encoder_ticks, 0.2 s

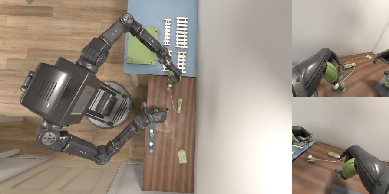R joints 52 7 -70 89 24 -52 65, 495 174 126, 2 48 -88, 92 34 21, 27, tips 15 18 124, 15 75 125, 6 44 74, -10 40 66, -21 39 60. L joints -2 69 -21 90 -13 20 130, 490 362 112, 34 -77 -55, -94 -24 -25, 0, tips 18 -38 106, 19 -50 108, 7 -44 63, -10 -42 56, -22 -42 51. Torso joints 461. Base. Camera 415 82 1263, -5 10 -99, 89 46 0
2635,2129,1251,3064,2326,1460,2783,27,15,18,124,15,75,125,6,44,74,-10,40,66,-21,39,60,2029,2831,1804,3074,1901,2277,3525,0,18,-38,106,19,-50,108,7,-44,63,-10,-42,56,-22,-42,51,461,0,0,2048

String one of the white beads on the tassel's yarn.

2664,2128,1223,3081,2323,1366,2760,27,15,18,124,15,75,125,6,44,74,-10,40,66,-21,39,60,2031,2831,1803,3074,1900,2276,3526,0,20,-47,101,21,-43,103,7,-45,63,-10,-42,56,-21,-41,52,461,0,0,2048
